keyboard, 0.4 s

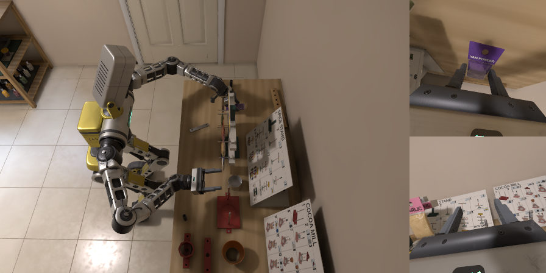R 19 1167 531, 97 -26 -3, -3 0 -100, 72. L 142 1337 1076, 58 81 -8, 10 3 100, 49. Base. Camera 1402, -3 84 54, 100 4 0

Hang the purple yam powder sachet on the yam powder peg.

L> a8 r3 w4 k1 l2 x2
